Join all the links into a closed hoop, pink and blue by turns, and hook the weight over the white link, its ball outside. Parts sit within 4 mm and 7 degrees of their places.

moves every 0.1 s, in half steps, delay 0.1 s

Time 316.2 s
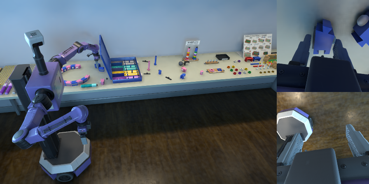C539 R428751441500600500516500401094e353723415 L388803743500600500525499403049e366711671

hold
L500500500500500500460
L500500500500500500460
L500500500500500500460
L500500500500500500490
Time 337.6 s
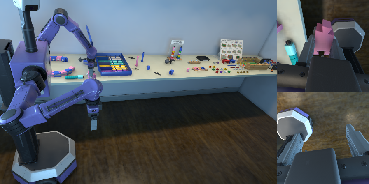C534 R465674423500600500533500406094e395647384 L425707598500600500510500401034e380586569

B494500500
hold
hold
hold
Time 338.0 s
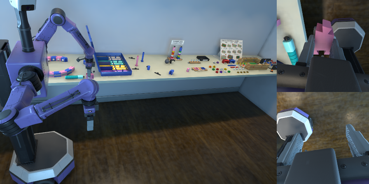C534 R463674422500600500533500406094e393647384 L423707597500600500510500401034e379586569

hold
hold
L479500522500504500500
L456500549500508500500
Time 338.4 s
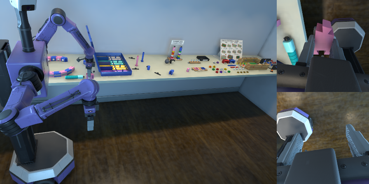C534 R463674422500600500533500406094e393647384 L423707597500600500510500400034e379586569

L428500582500512500500
L409500606500514500500
L395500620500516500500
L392500628502518500500
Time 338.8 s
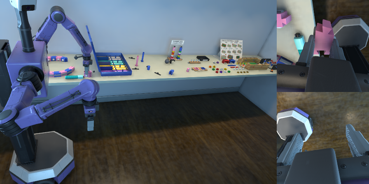C534 R463674422500600500533500406094e393647384 L411707610501600499503499400034e373583581

L391500632502520502500
L393500634502520502500e450502583
L391500634502520502500
L391500634502522500500
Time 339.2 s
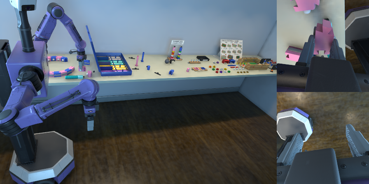C534 R463674422500600500533500406094e393647384 L394707631501600499492499400034e363583596

L391500634502522500500
L391500636502524502500
L389500636502524502500
L389500634502526502500e452530565
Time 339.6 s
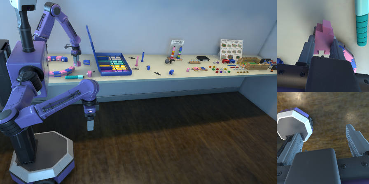C534 R463674422500600500533500406094e393647384 L376707653501600499479499402034e351586610

L389500634502530502500e467536558
L389498634502534502500e483542556
L393498634502536500500e485548557
L400498629502536500500e483554558
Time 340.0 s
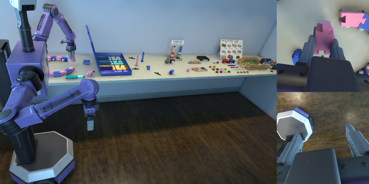C534 R463674422500600500533500406094e393647384 L358707674500600499463499407034e346592620

L414498614502526500500e486552553
L432498593e485546542
L459496559
L480496530
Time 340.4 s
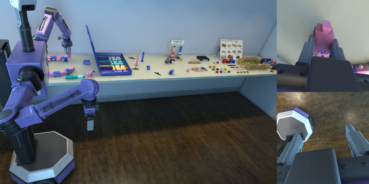C534 R463674422500600500533500406094e393647384 L345707692500600499451499413034e343600628

hold
L500498502502500500500
hold
L500500502
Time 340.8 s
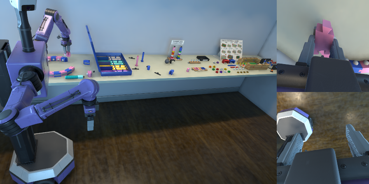C534 R463674422500600500533500406094e393647384 L343707694500600500450500413034e343601628

L504512502
L508534501
L512548501
L510552501
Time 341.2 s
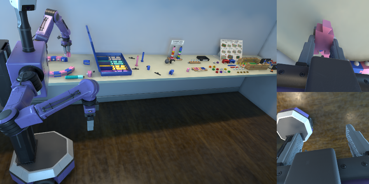C534 R463674422500600500533500406094e393647384 L344710695500600500450500413034e343603630

L506548501
L500550500
L500552500
L498558500
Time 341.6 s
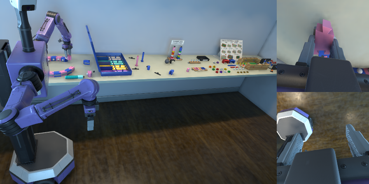C534 R463674422500600500533500406094e393647384 L345718695500600500450500413034e344608633

L500550500
hold
hold
L500502500
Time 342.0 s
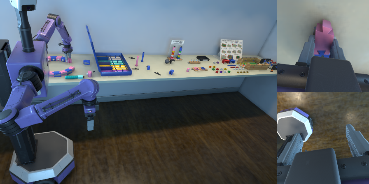C534 R463674422500600500533500406094e393647384 L345726695500600500450500413034e343612635

hold
hold
L500500500500500500515
hold
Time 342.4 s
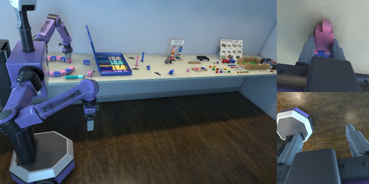C534 R463674422500600500533500406094e393647384 L345726695500600500450500413034e343612635

hold
hold
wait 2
Le484500502
L500494500
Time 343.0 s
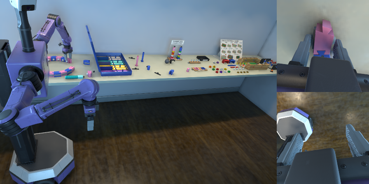C534 R463674422500600500533500406094e393647384 L345726695500600500450500413049e343612635

L500468500
L505442493500494500500
L526432467500468500500
L550442438500438500500
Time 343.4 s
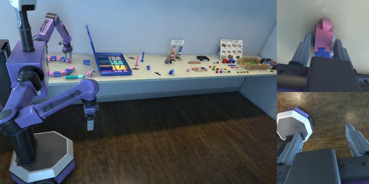C534 R463674422500600500533500406094e393647384 L345720694500600500452500412049e342606632

L562464419500410500500
L565482413500394500500
L563494415498386500500
L563498413498384500500
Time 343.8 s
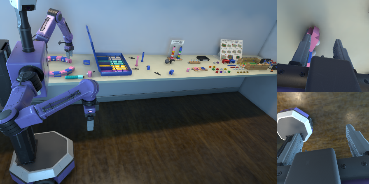C534 R463674422500600500533500406094e393647384 L355714682500600501500501400049e354598623

L570498402498386498500
L582498387498388500500
L594498374498398500500
L601500367498410500500
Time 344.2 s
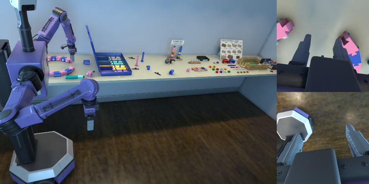C534 R463674422500600500533500406094e393647384 L367714666500600500560500420049e368593610

L605500366500422500500
L607500366498432500500
L609500366498440498500
L611500366498446498500e551502377
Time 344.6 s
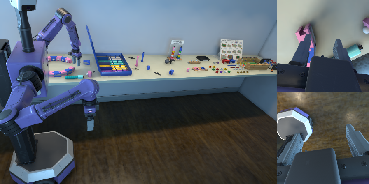C534 R463674422500600500533500406094e393647384 L384714644499600501589501455049e380591592

L613500367498450498500e539504378
L613500367498452500500e523502396
L614498371498456500500e503496424
L614498377498460498500e496492447
